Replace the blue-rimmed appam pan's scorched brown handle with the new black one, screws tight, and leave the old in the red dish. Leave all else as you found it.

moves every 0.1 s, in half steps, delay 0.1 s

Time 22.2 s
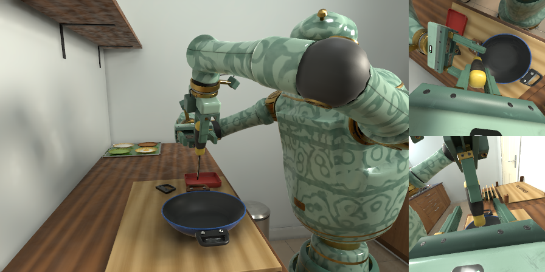C511 R497534424523506403403500477080e511548543 L497534423490591539531540414029e544494343

hold
R499500506
R497498516
R495498533
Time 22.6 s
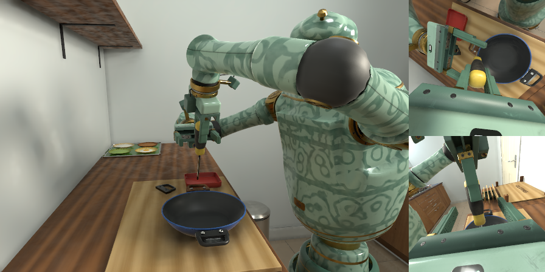C511 R497534425523506403403500477092e511549543 L497534423490591539531540414029e544494343

R491498551502500501500
R488508562506500501500 L502498505498500499500
R487528564514502502500 L503498514494502499500
R489552561525502507500 L502498525486506498500
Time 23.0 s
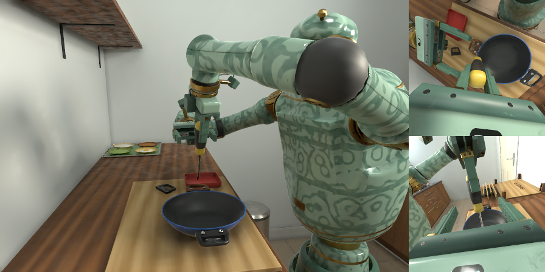C511 R495536437522510403402501478092e516547551 L497534424490592538531539413029e544494343

R494578554538502508500e516456539 L504496541477510497500
R495592548546504509500 L506496553474514495500
R497598542548506510500 L507496560471516496500
R498594534542504509500 L507494560471514496500
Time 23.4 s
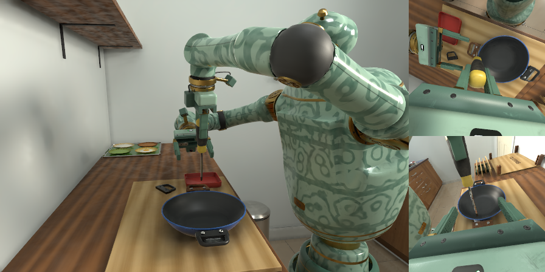C511 R493554448517539409402500481092e519540559 L498533433496597522524522406029e538487356

R499578522530502506500 L507494555471514496500
R500560509520502504500 L504496545477512499500
R502536501510502502500 L504498530485508500500
R503516497 L503498514492504499500
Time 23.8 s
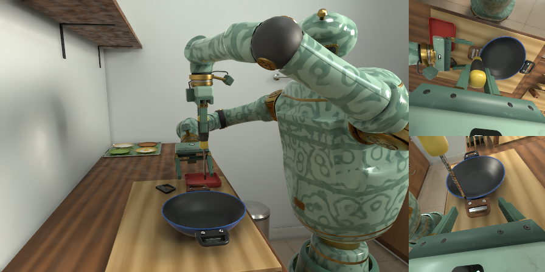C511 R492570452514556418401500483092e520538560 L498532444500600502515503401029e535479378

R502504496502500501500 L502498505
hold
hold
R502498501
hold
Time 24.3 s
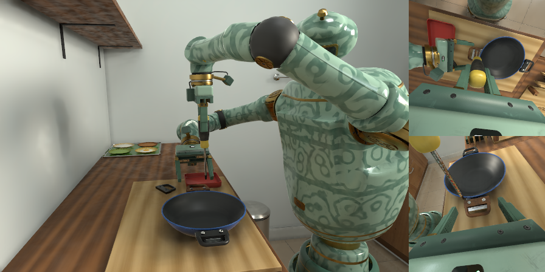C511 R492571451513557419401500484092e519538560 L499532445500600500514500401029e535479382

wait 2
R502502494500500500496 L498500499
R505508489 L496502498
R506514481 L495506496
R509516475500502500500 L495508496
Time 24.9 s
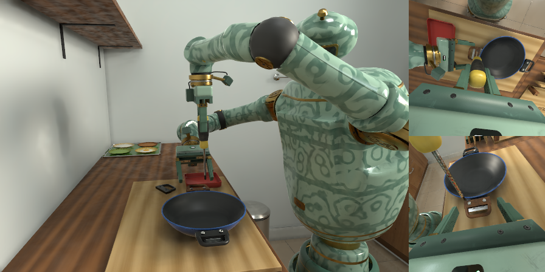C511 R493572450513557419401500484088e519539559 L498533445500600500514500401029e534479382

R507516475 L494506498
R505516478 L496504498
R505512483
R504506491
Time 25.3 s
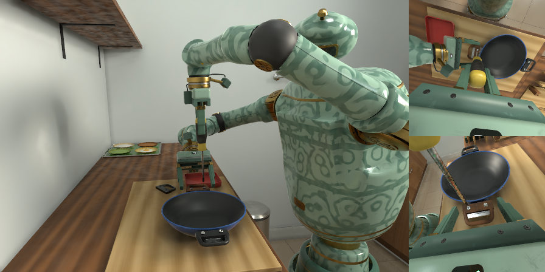C511 R494576445513557419401500484088e517542555 L497534444500600500514500401029e534480382

R502502494
hold
hold
hold
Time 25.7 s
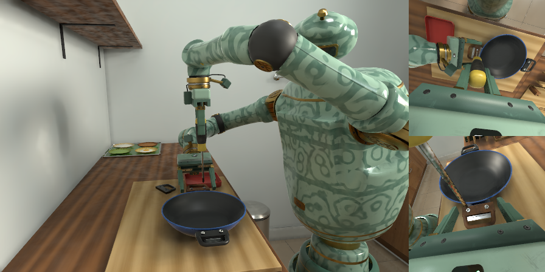C511 R494577443513557419401500484088e516542554 L497534444500600500514500401029e534480382

R502498501500500500460
R502498501500500500460
R500498500500500500460
R500498500500500500490
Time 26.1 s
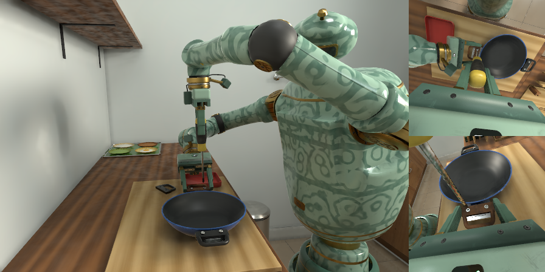C511 R494577444513557419401500484071e516542554 L497534444500600500514500401029e534480382

R500498500500500500490
R502498501500500500490
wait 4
L504508500
L509516500
L507516499
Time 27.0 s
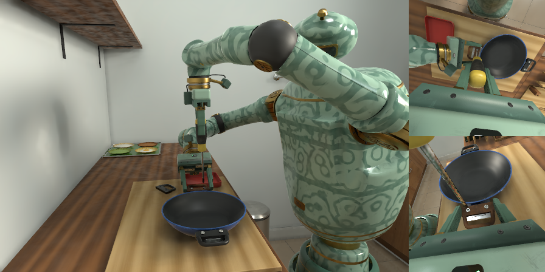C511 R494577444513557419401500484071e516542554 L497535444500600500514500401029e534480382

L503512499
hold
L502502501
hold
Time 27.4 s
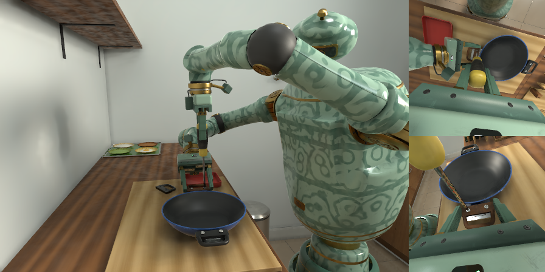C511 R494577444513557419401500484071e516542554 L498538444500600500514500401029e533482381

L502498501
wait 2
L500500500
L500502500
hold
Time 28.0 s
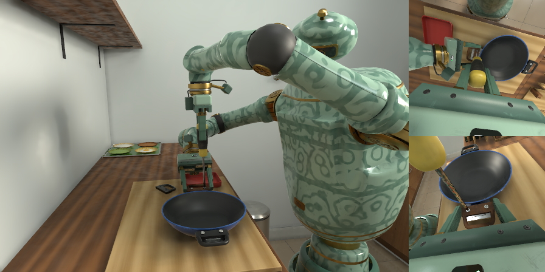C511 R494577444513557419401500484071e516542554 L497539444500600500514500401029e533482381

hold
hold
L500502500
hold
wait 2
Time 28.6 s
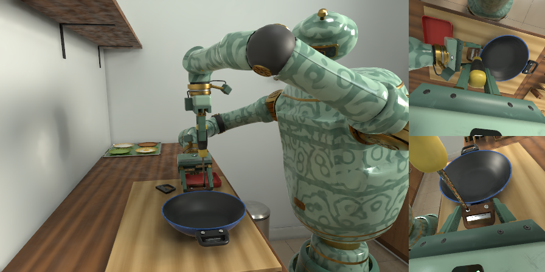C511 R494577444513557419401500484071e516542554 L497539444501600500514500401029e533482381

hold
L502502496497450501500
L502502494498402499500
L502502494498388499500
L503502497496388498500
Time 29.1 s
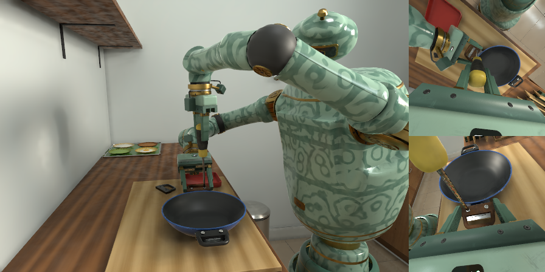C511 R494577444513557419401500484071e516542554 L498539443501600501557500418029e533482380

L505502498496384498500
L506502496496384498500
L505502498496384498500
L505502498496384498500
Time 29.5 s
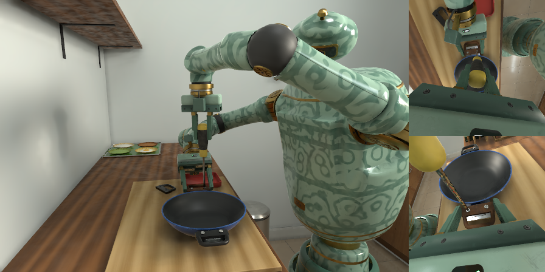C511 R494577444513557419401500484071e516542554 L499539443500600501599500490029e533482379

L506502501496386498500
L506502501496386498500
L506502502496386498500
L506502502497384497500
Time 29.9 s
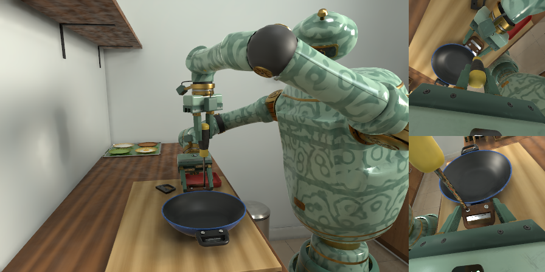C511 R494577444513557419401500484071e516542554 L499539443500600501572500569029e533483379

L503502503497386497500
L503502503497386497500
L503502503496384498500
L501502503496386498500
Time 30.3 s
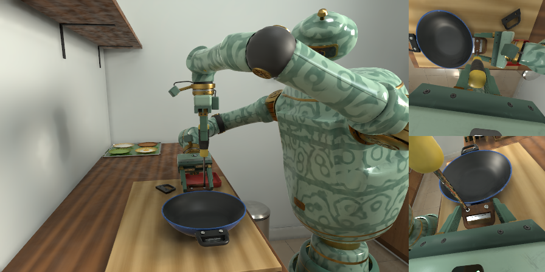C511 R494577444513557419401500484071e516542554 L500539444500600501494499600029e532483379

L498502504497386497500e493512506
L498502504497384497500
L499502502499384497500
L497502501499386497500
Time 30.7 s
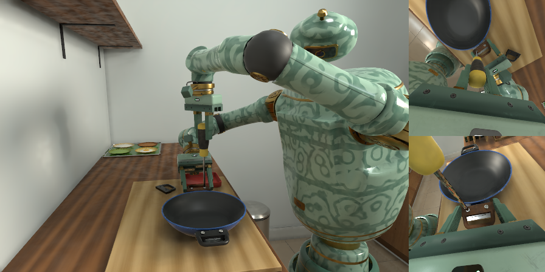C511 R494577444513557419401500484071e516542554 L499539445500600500420500560029e532485380

L497502501499386497500
L497502501496394498500
L498502499498432499500
hold
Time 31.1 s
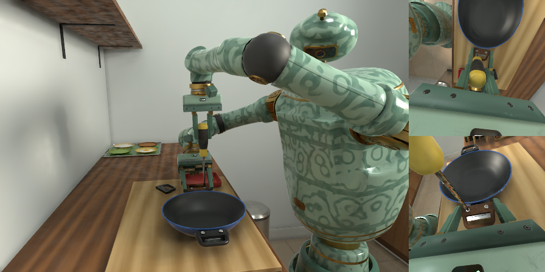C511 R494577444513557419401500484071e516542554 L498539445500600500401500485029e531486381

L501502498500496500500
L502502501
L502500501
L502492501
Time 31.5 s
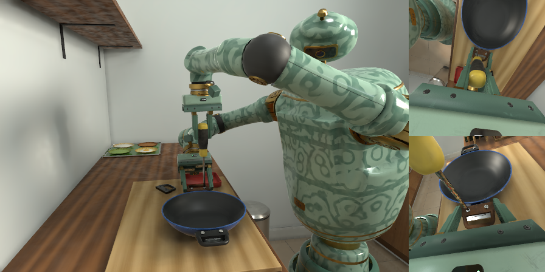C511 R494577444513557419401500484071e516542554 L498539445500600500402500480029e531486381

L503482499500508500500
L504484500500548500500
L504494500501590503500
L504498500501610503500
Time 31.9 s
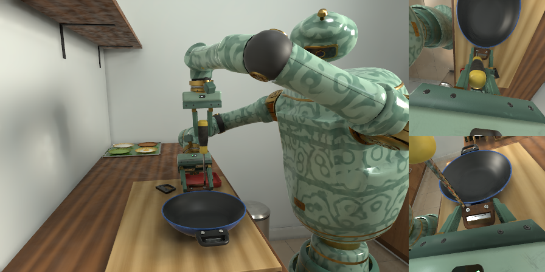C511 R494577444513557419401500484071e516542554 L499536445501600500400501505029e532485381

L507498499501614503500
L507498499503614503500
L504500495503612503500
L502500494501612503500
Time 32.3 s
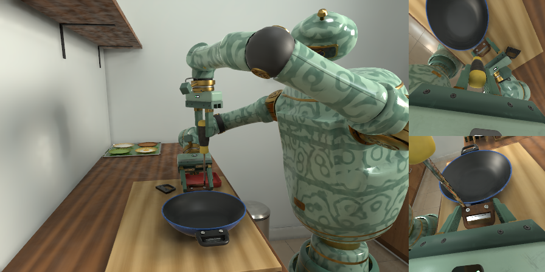C511 R494577444513557419401500484071e516542554 L500536445500600500439500580029e532483380

L502498496501612503500
L502498496502612501500
L502500494502614501500
L500500496501612503500
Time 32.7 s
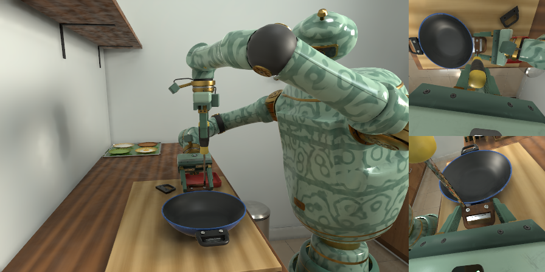C511 R494577444513557419401500484071e516542554 L500537444500600500521500598029e533482380

L500500496501612503500
L499498497501612503500
L496498498504614502500
L496500498504614502500
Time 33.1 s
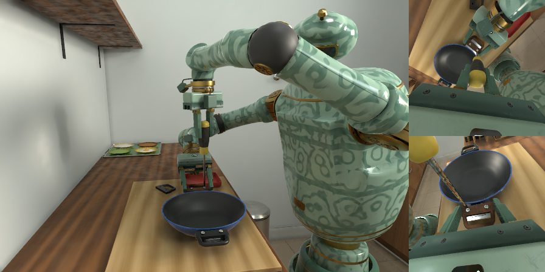C511 R494577444513557419401500484071e516542554 L499537443500600500588500548029e533482379

L496500498501612503500
L497500501501614503500
L497500503501614503500
L497500503501612503500
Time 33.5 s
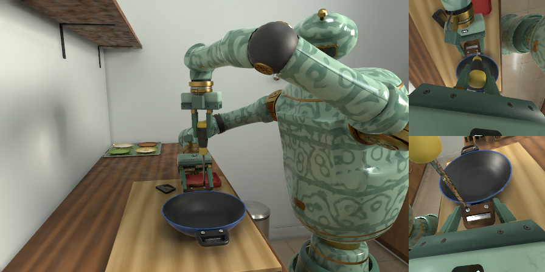C511 R494577444513557419401500484071e516542554 L498537443500600500593500464029e533481380

L498498504501612503500
L500498504502612501500
L500498504502606501500
L501506503502566501500
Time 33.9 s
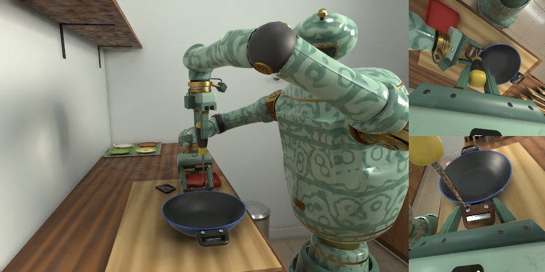C511 R494577444513557419401500484071e516542554 L497537444500600500534500406029e533481381

L502512501500516500500
L502508496498456499500
L502502494498408499500
L504502495498390499500
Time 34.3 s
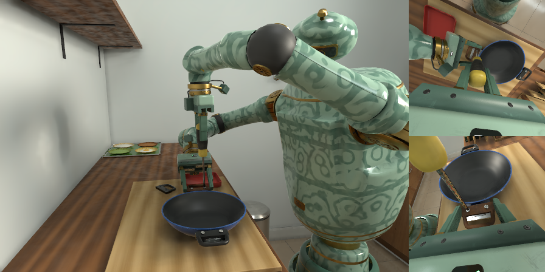C511 R494577444513557419401500484071e516542554 L497539444501600501539500408029e533482381

L504502495496386498500
L503502497496386498500
L505502498496386498500
L505502498496386498500
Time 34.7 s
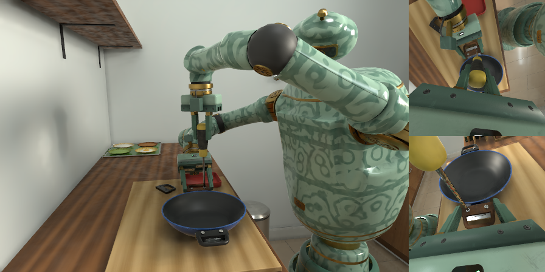C511 R494577444513557419401500484071e516542554 L498539443500600501595500469029e533482380

L505502498496386498500
L507502499496386498500
L506502501496384498500e494512498
L504502502497386497500
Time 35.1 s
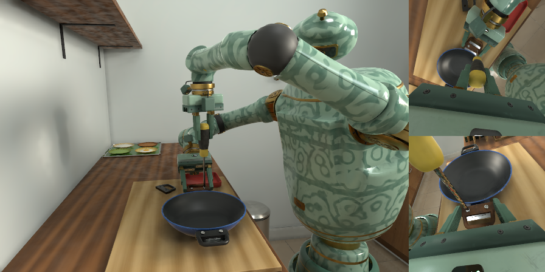C511 R494577444513557419401500484071e516542554 L499539443500600501585500552029e533482379

L504502502497384497500
L505502504496384498500
L505502504496384498500
L501502503497386497500
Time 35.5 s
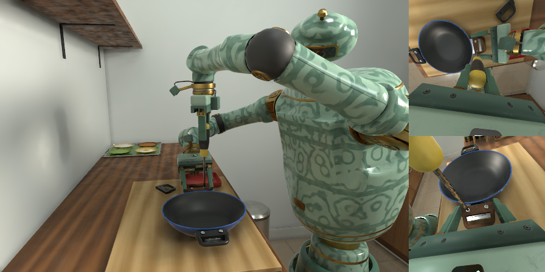C511 R494577444513557419401500484071e516542555 L500539444500600500515500599029e532484379

L501502503497386497500
L500502504497386497500
L498502504497384497500
L497502501499384497500
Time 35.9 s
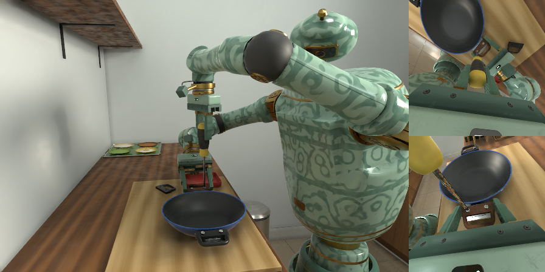C511 R494577444513557419401500484071e516542555 L499539445500600500434500575029e531485380

L497502501499386497500
L497502501497386497500
L497502501496392498500
L498502499498432499500
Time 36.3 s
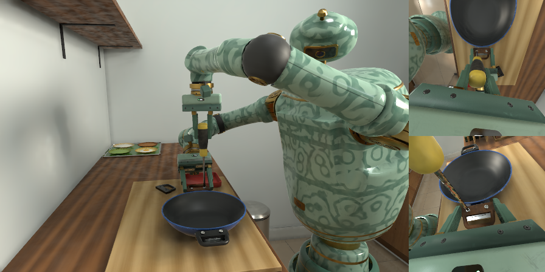C511 R494577444513557419401500484071e516542555 L498538445500600500400500500029e531486381

hold
hold
hold
L503492499
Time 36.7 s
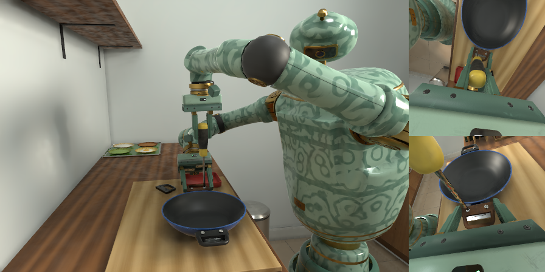C511 R494577444513557419401500484071e516542555 L498538445500600500402500481029e531487381

L503482499500506500500
L503484499500546500500
L504494500501590503500
L506498501501610503500
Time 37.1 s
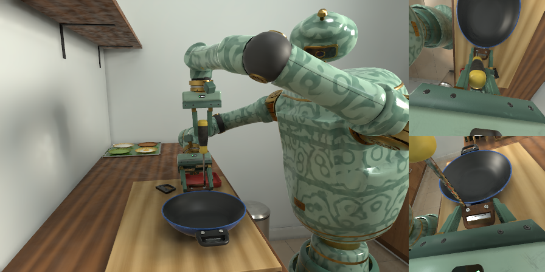C511 R494577444513557419401500484071e516542554 L498536445501600500400501505029e531485381

L507498499501614503500
L505498498503612503500
L503500497504612502500
L504500495501612503500
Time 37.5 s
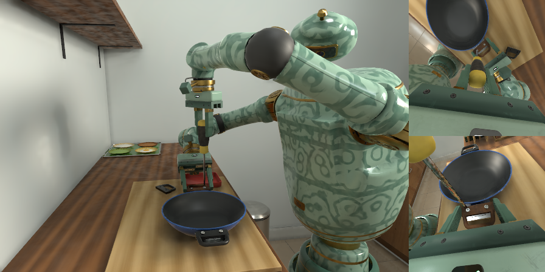C511 R494577444513557419401500484071e516542554 L499536445500600500439500579029e532484380

L504498495501612503500
L502498494501614503500
L500498496501614503500
L500500496501612503500
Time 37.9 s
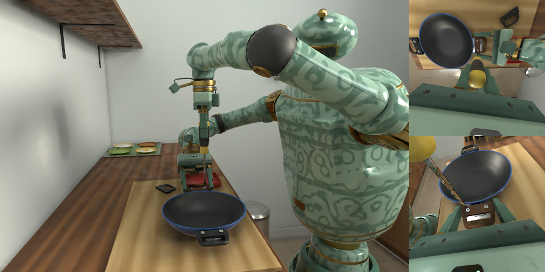C511 R494577444513557419401500484071e516542554 L500537444500600500521500598029e533483380

L499500497502614501500
L497500497502612501500
L497500497503614503500
L498498499503614503500
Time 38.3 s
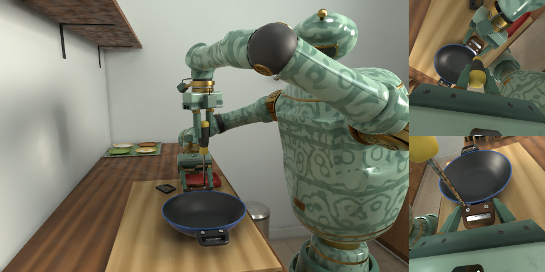C511 R494577444513557419401500484071e516542554 L499537443500600500588500548029e533482379

L497498501502612501500
L497500501502612501500
L497500501501612503500
L497500501501612503500
